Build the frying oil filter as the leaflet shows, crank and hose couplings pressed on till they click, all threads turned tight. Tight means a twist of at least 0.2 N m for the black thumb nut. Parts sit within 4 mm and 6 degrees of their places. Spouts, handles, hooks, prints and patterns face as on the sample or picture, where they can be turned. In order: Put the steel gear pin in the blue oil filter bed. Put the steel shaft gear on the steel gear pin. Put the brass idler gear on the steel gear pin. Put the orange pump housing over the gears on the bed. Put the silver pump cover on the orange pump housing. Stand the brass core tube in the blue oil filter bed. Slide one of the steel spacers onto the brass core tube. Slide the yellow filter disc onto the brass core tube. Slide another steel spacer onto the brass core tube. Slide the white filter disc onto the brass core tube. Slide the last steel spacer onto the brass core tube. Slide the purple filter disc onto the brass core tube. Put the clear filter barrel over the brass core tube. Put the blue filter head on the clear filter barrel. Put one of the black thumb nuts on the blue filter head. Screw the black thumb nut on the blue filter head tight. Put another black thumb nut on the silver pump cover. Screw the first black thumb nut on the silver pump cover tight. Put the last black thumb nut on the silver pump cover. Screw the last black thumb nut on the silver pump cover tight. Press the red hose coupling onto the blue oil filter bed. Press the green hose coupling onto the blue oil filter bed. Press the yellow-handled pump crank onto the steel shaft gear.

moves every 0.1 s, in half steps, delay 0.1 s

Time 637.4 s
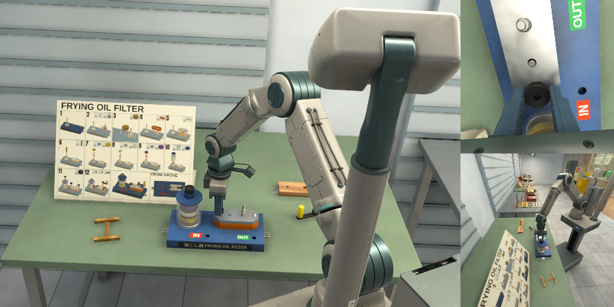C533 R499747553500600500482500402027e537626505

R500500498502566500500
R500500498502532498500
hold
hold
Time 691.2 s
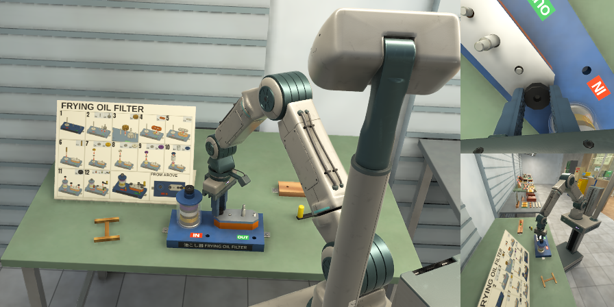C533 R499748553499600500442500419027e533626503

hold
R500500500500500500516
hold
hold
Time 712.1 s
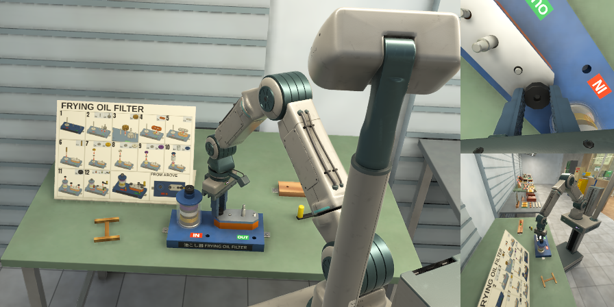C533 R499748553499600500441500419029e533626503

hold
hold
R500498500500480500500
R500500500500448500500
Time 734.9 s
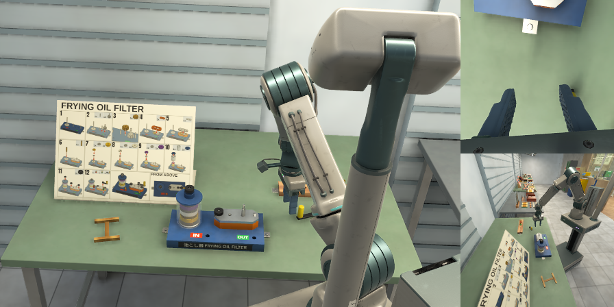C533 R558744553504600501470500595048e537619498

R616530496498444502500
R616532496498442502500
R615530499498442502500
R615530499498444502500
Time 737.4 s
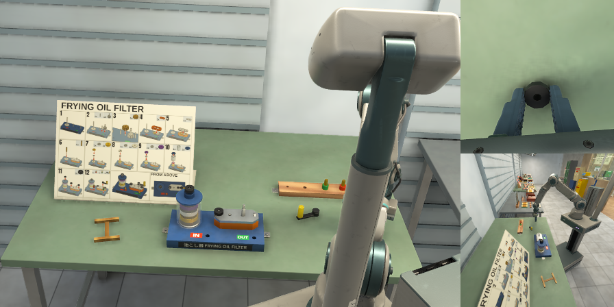C533 R616764552500600499407500536027e590632512

hold
R500500500500500500492
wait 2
R494472501500486500500
R486446500500470500500
R458432499500452500500
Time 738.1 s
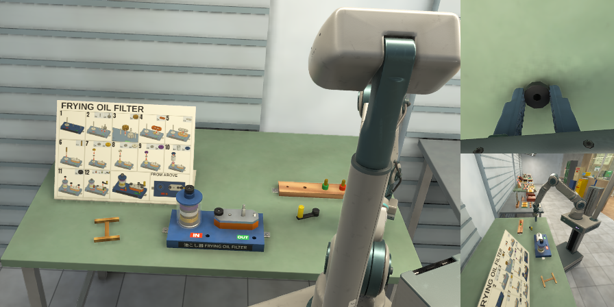C533 R616762552500600499405500532027e589630511

R428434500500436502500
R403448501500428500500
R391466501500428500500
R385478501498428500500
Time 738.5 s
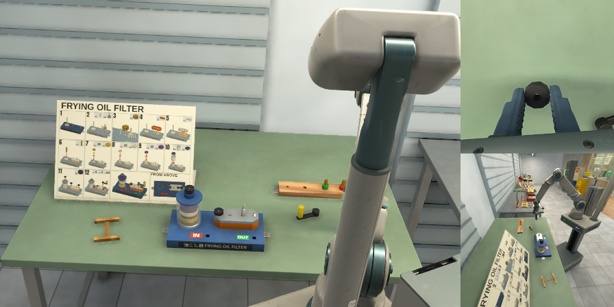C533 R599747552501600500402501481027e580617502

R385486501498428502500
R383488500500428502500
R383488500500428502500
R383486502500428500500
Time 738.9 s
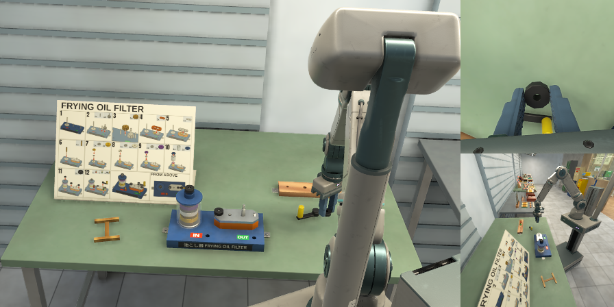C533 R573744552500600500427500432027e571614500

R385488501500428500500
R385488499500428502500
R385490499500428502500
R387494501500430500500
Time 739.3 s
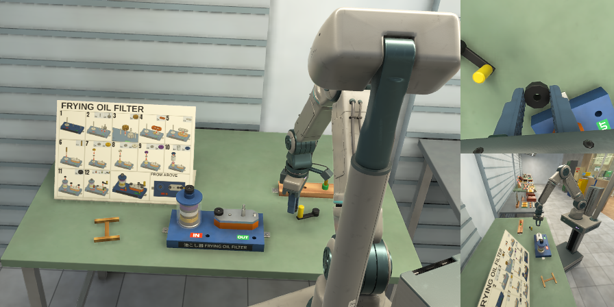C533 R547741552500600501473500404027e563614500

R395500500498434500500
R420510501500448502500
R450518500500464502500
R478514499500480502500
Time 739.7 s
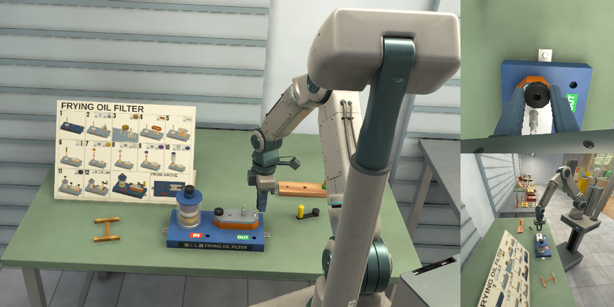C533 R527742552500600500518500402027e557618503

R494504501500494500500
R500500500
hold
hold
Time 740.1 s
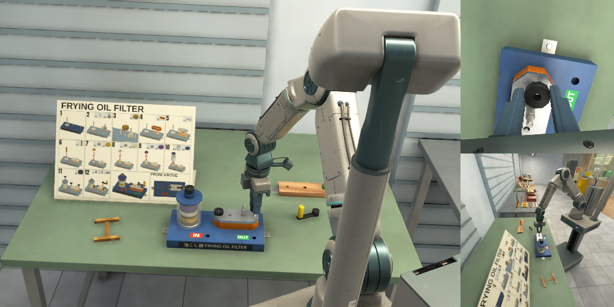C533 R525743552500600500523500403027e557618504

R502498504
R503498506
R500502504
R500506500
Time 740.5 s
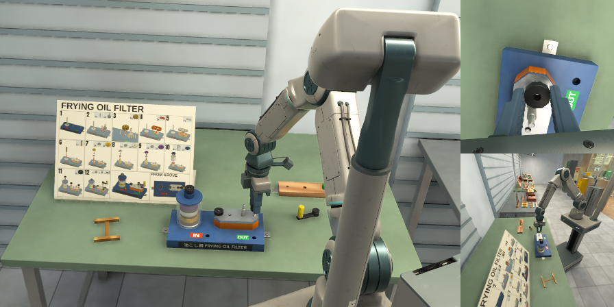C533 R526743553500600500523500403027e557618504

R500516500
R500524500
R500516500
hold
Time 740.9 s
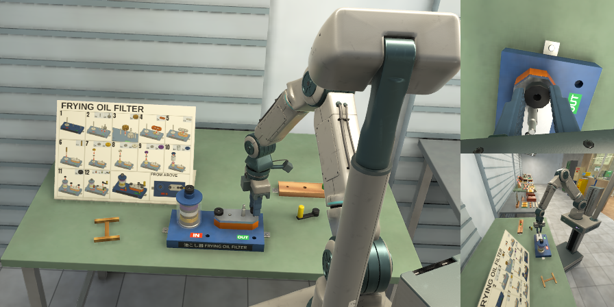C533 R526746553500600500523500403027e556620506

R500502500
hold
R500502500500506500500
R500502500500544500500
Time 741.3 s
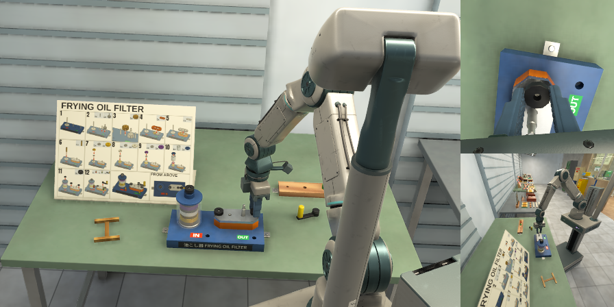C533 R526747553500600500522500403027e556621506

R500502500500586500500e462496488
R502502502500604500500
R502502502500608498500
R502502502500608498500
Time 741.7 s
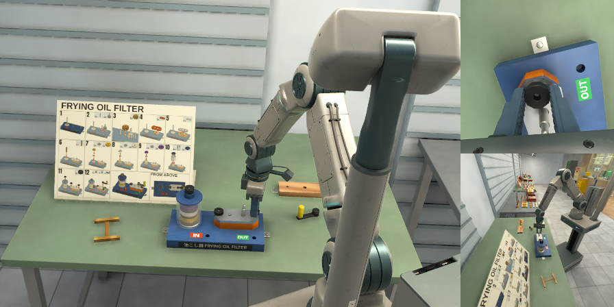C533 R526747553500600500462500408027e548620503

R502502500502608498500
R502500500502608498500
R502500500502608498500
R502500500502608498500
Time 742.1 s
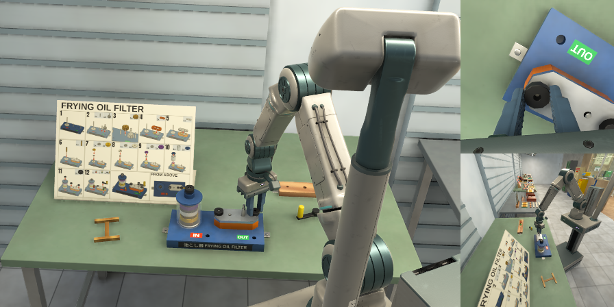C533 R526747553499600500407499464027e540620500

R502500502500606496500
R502500502500606496500
R502500502502606496500
R502500502500606496500
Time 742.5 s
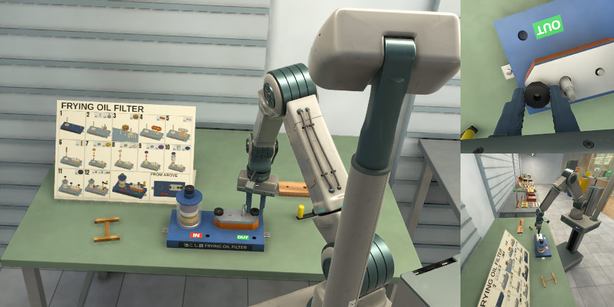C533 R526747553499600500410499543027e532621497

R502498502500606496500
R502498502500606496500
R502498502500606496500
R502498502500606496500
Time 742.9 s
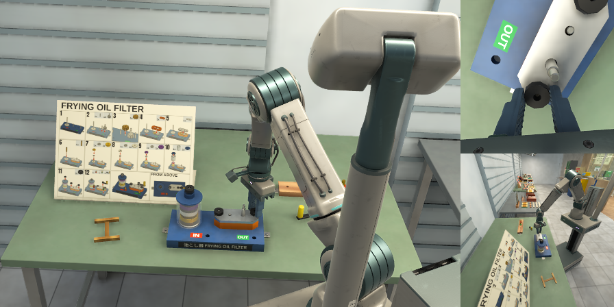C533 R526747553499600500468499595027e523623494

R502498502500606496500
R502498504500606498500
R502496504500606498500
R502496504500606498500
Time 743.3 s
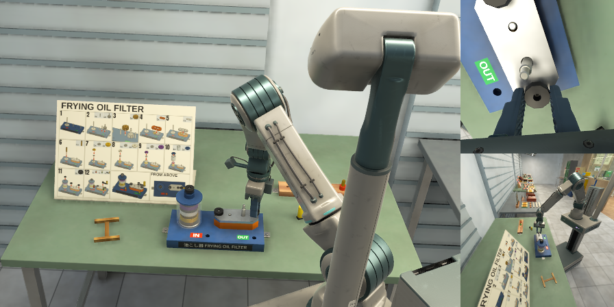C533 R526748552499600500546500589027e515628491

R502496504500598498500
R502496504500562498500
R502496504500522498500
hold
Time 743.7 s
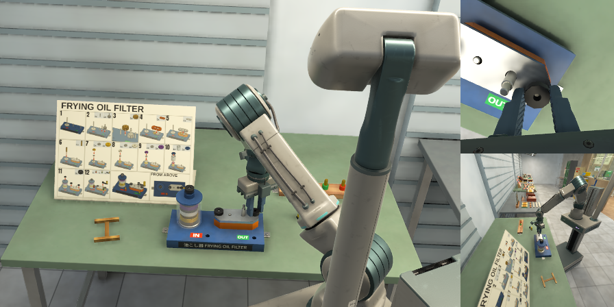C533 R526748552499600500587501549027e510631489

hold
R502496504500500498513
hold
R502498502500498498500
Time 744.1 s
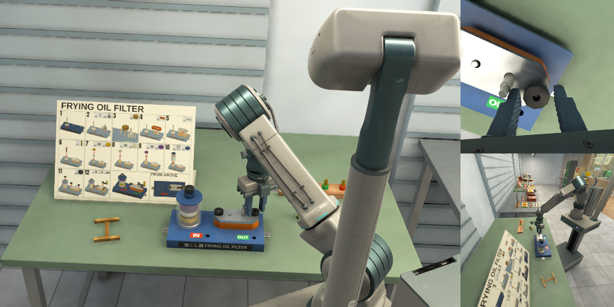C533 R526747553499600500588501548040e510631489

R500500500
R500482500
R500450500
R500446498500474500500
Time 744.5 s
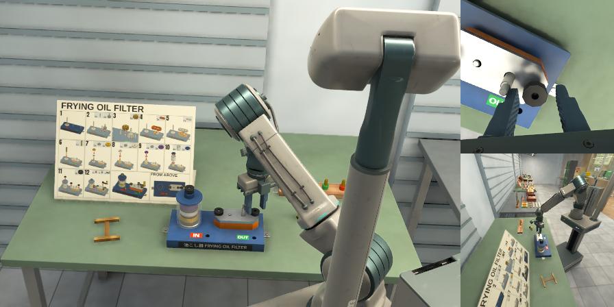C533 R526742553500600500587500549040e510628487

R500472498498430500500
R502496500498400500500
R502502502498392500500e534480512
R500500500500390500500
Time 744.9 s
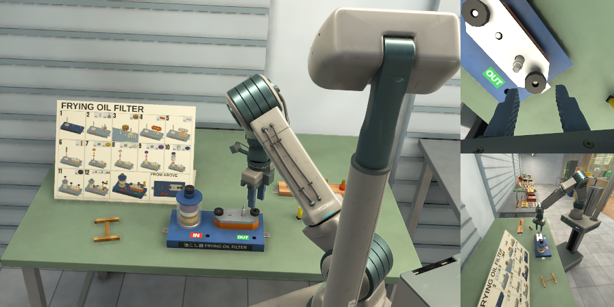C533 R526739553500600500540500592040e517622488

R498500498498388500500
R500500500498390502500
R500500500498390502500
R500500498498390500500
